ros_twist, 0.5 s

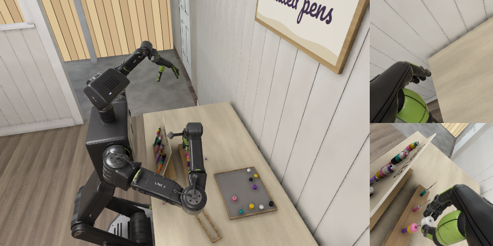R 359 -11 179, 0 0 -100, 2 100 0, 12, tips 15 33 124, 23 59 125, 6 60 126, -10 43 55, -22 42 51. L 339 432 347, 0 0 -100, -99 -10 0, 96, tips 15 12 123, 21 -106 124, 4 -106 125, -13 -107 122, -28 -104 102. Base. Camera 205 -893 1035, 13 78 -62, 98 -20 -5

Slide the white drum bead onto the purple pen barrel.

right_twist: {linear: {x: -0.002, y: -0.001, z: -0.037}, angular: {x: 0.00, y: 0.00, z: 0.00}}
right_gripper: {position: 0.000}
right_thumb: {thumb_x: -0.002, thumb_y: 0.001, thumb_z: -0.001}
right_index: {index_x: 0.000, index_y: 0.000, index_z: 0.000}
right_middle: {middle_x: 0.000, middle_y: 0.000, middle_z: 0.000}
right_ring: {ring_x: 0.000, ring_y: 0.000, ring_z: 0.000}
right_little: {little_x: 0.000, little_y: 0.000, little_z: 0.000}
left_twist: {linear: {x: 0.000, y: 0.000, z: 0.000}, angular: {x: 0.00, y: 0.00, z: 0.00}}
left_gripper: {position: 0.096}
left_thumb: {thumb_x: 0.000, thumb_y: 0.000, thumb_z: 0.000}
left_index: {index_x: 0.000, index_y: 0.000, index_z: 0.000}
left_middle: {middle_x: 0.000, middle_y: 0.000, middle_z: 0.000}
left_ring: {ring_x: 0.000, ring_y: 0.000, ring_z: 0.000}
left_little: {little_x: 0.000, little_y: 0.000, little_z: 0.000}
cmd_vel: {linear: {x: 0.000, y: 0.000}, angular: {z: 0.000}}
